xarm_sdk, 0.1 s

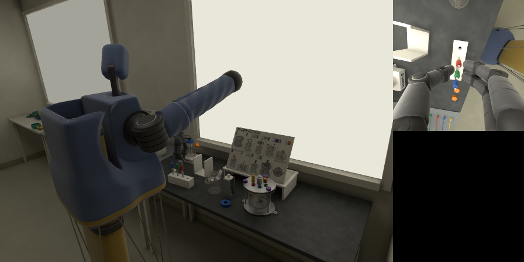R 532 165 220, 0 -1 -100, -95 -30 0, 17, tips 0 -20 177, 15 19 178, -15 19 178. Base. Camera -448 -1109 954, 63 71 -33, 73 -68 -6
arm.set_servo_cartesian([531.8, 164.8, 219.9, 179.8, -0.6, -72.3])
arm.set_gripper_position(93)
arm.move_thumb(0.0, -20.3, 176.9)
arm.move_index(15.2, 19.0, 177.7)
arm.move_middle(-15.2, 18.6, 178.1)
base.move(0.0, 0.0, 0.0)

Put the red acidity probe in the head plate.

arm.set_servo_cartesian([528.6, 175.6, 207.9, 180.0, -0.3, -71.6])
arm.set_gripper_position(92)
arm.move_thumb(0.0, -20.2, 177.0)
arm.move_index(15.2, 19.1, 177.7)
arm.move_middle(-15.2, 18.9, 178.2)
